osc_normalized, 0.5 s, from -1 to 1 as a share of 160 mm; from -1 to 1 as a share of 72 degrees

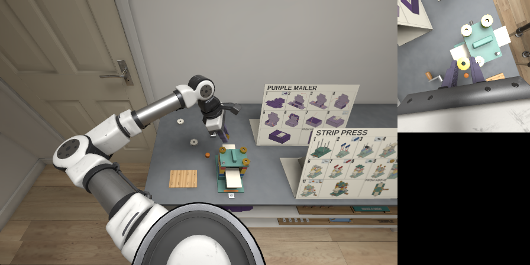R 630 -101 192, -10 -43 -90, -98 19 2, 26. Base. Head 0 50. Camera 247 0 671, 64 0 -77, 0 -100 0

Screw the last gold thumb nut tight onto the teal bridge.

[-0.424, 0.143, -0.073, -0.056, 0.004, -0.243, 1.00, 0.000, 0.000, 0.000, 0.000, 0.000]
